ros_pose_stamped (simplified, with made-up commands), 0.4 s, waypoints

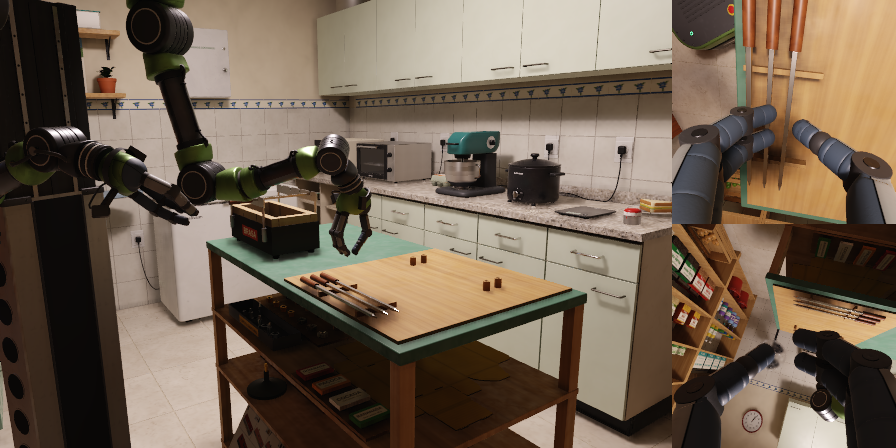R 439 -82 288, 53 59 -60, -84 41 -34, 15, tips 0 -17 145, 12 16 146, -12 16 147. L 512 365 127, -6 -10 -99, 47 88 -12, 13, tips 0 16 145, 12 -15 147, -12 -15 147. Base. Camera 1097 -708 440, -49 85 -20, 87 50 -2
right_pose: {position: {x: 0.4392, y: -0.0825, z: 0.2880}, orientation: {x: -0.535, y: 0.717, z: 0.088, w: 0.438}}
right_gripper: {position: 0.0153}
right_thumb: {thumb_x: 0.0000, thumb_y: -0.0167, thumb_z: 0.1450}
right_index: {index_x: 0.0115, index_y: 0.0158, index_z: 0.1464}
right_middle: {middle_x: -0.0115, middle_y: 0.0157, middle_z: 0.1468}
left_pose: {position: {x: 0.5122, y: 0.3651, z: 0.1268}, orientation: {x: -0.241, y: -0.969, z: 0.055, w: 0.017}}
left_gripper: {position: 0.0134}
left_thumb: {thumb_x: 0.0000, thumb_y: 0.0158, thumb_z: 0.1451}
left_index: {index_x: 0.0115, index_y: -0.0147, index_z: 0.1467}
left_middle: {middle_x: -0.0115, middle_y: -0.0146, middle_z: 0.1466}
base: {forward: 0.0000, left: 0.0000, turn_left: 0.000}

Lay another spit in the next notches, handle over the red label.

right_pose: {position: {x: 0.4392, y: -0.0823, z: 0.2879}, orientation: {x: -0.535, y: 0.717, z: 0.088, w: 0.438}}
right_gripper: {position: 0.0158}
right_thumb: {thumb_x: 0.0000, thumb_y: -0.0168, thumb_z: 0.1449}
right_index: {index_x: 0.0115, index_y: 0.0154, index_z: 0.1463}
right_middle: {middle_x: -0.0115, middle_y: 0.0156, middle_z: 0.1469}
left_pose: {position: {x: 0.5451, y: 0.3460, z: 0.0415}, orientation: {x: -0.241, y: -0.969, z: 0.054, w: 0.014}}
left_thumb: {thumb_x: 0.0000, thumb_y: 0.0153, thumb_z: 0.1450}
left_index: {index_x: 0.0115, index_y: -0.0148, index_z: 0.1466}
left_middle: {middle_x: -0.0115, middle_y: -0.0147, middle_z: 0.1465}
